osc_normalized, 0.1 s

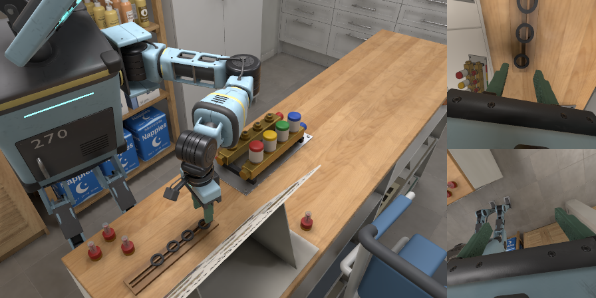R 307 -394 345, 0 0 -100, 0 -100 0, 110. L 490 183 73, -1 0 -100, -100 5 1, 44. Base. Camera 989 -93 763, -62 43 -65, 59 80 -3

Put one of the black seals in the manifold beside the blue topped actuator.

[0.000, 0.000, 0.000, 0.000, 0.000, 0.000, -1.00, 0.004, 0.003, -0.063, 0.000, 0.000, 0.000, 0.20, 0.000, 0.000, 0.000]
